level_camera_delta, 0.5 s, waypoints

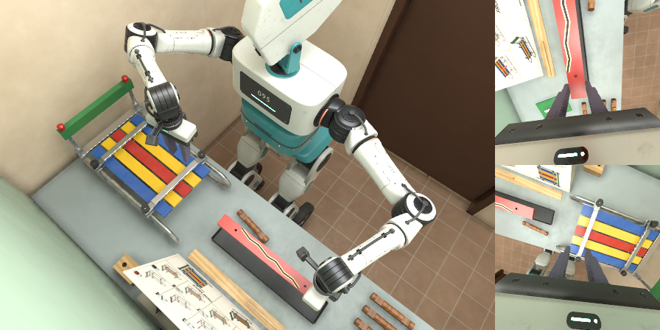R -185 922 533, 0 100 0, -87 0 49, 37. L 205 1063 161, 0 100 0, 64 0 77, 39. Base. Camera 1255, 1 88 47, 100 -2 0

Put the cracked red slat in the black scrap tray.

R500500500 L506612502500500501486 B500500500
